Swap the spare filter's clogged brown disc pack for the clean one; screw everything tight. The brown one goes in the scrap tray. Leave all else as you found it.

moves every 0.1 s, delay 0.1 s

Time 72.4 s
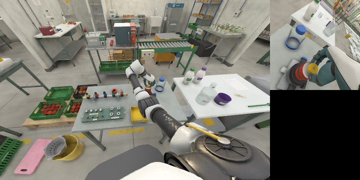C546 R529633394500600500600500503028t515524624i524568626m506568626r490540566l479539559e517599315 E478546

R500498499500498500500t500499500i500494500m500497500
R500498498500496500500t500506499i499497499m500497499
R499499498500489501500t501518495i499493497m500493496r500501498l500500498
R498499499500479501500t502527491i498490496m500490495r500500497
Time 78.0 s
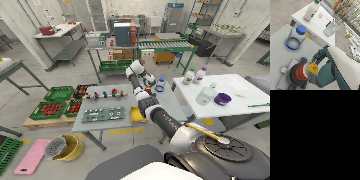C546 R529633394501600500600499502037t515521624i524573625m506573625r490540566l478539559e517599315 E478546

hold
hold
R499498499500499500500t500501500i499498500m500497500
Rt500504500i499495500m500495500
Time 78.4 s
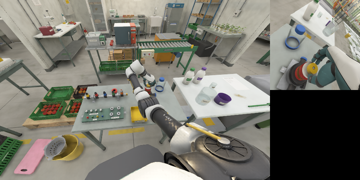C546 R529633394501600500600499502037t515521624i524573625m506573625r490540566l478539559e517599315 E478546

R499498499500498501500m500495500
R499498499500498501500t500504500i500495500m500495500
R500498499500498500500t500503500i500495500m500495500
R500498498500496499500t500499500i500495500m500498500
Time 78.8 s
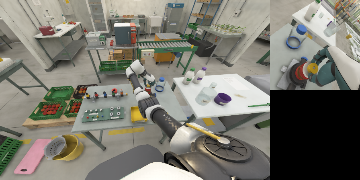C546 R529633394500600500600500504028t515524624i523568625m506567626r490540566l478539559e517599315 E478546

R499498498500489500500t500505499i500498499m500497499
R499498499500479500500t501517496i499494498m500493497r500500497l501501498
R499499499501463500500t502526492i499489496m500489495
R499498499501450500500t502527491i498487496m500488495r500500497l501501497
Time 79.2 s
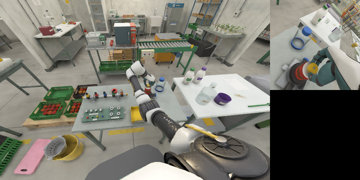C546 R529633394500600499597500525025t516526624i523567625m506565625r490540565l479539558e518603312 E478546

R500498499501443500500t502523492i499488496m500489495r500500497
R500498499500441500500t502524492i498487496l501500498
R500498499500441500500t502525491m499488495r500500497l500500498
R499498499500441500500l500500498
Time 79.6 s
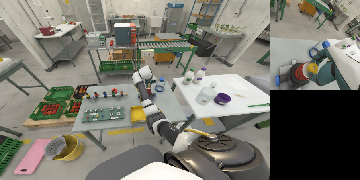C546 R529633395500600500550500587024t516527624i524566625m506565625r490540561l479540555e528617302 E478546

R499498499500442500500r500501497l500500498
R499498499500442500500
R499498499500441500500r500501497l500501498
R499498498500441501500
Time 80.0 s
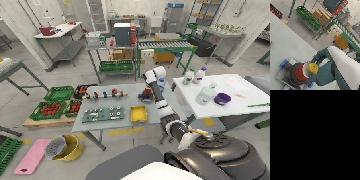C546 R529633395501600500470500595023t516527624i523566625m505565625r490541558l479540553e547618300 E478546

R499498498499443501500
R499498498499444501500r500501499l500501499
R499497498499447501500
R500498498500449501500
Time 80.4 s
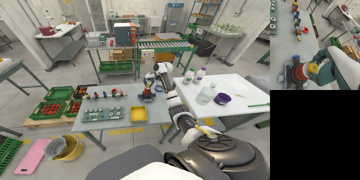C546 R529633394500600500411501545023t516527624i523566625m505565625r490542557l478542551e558608308 E478546

R499498498500457500500t500525492r500502499
R499497498500468500500
R499497498500477500500
R500498498501481500500
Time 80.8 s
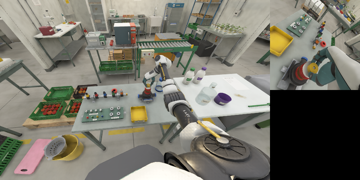C546 R529633394500600499400500493023t516527624i523566625m505565625r490543556l478542551e551595320 E478546

R500498498501482500500
R500498498500482500500
R499497498500484500500
R499497497500490499500
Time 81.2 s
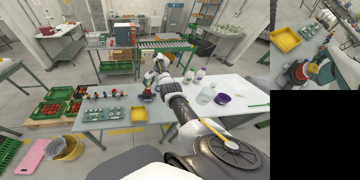C546 R529633394499600500406499467023t516527624i523567625m505565625r490543556l478542551e544584327 E478546

hold
hold
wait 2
Rt500517495i499491497m501493497
R500498498500503500500t500504499i500498499m500498499
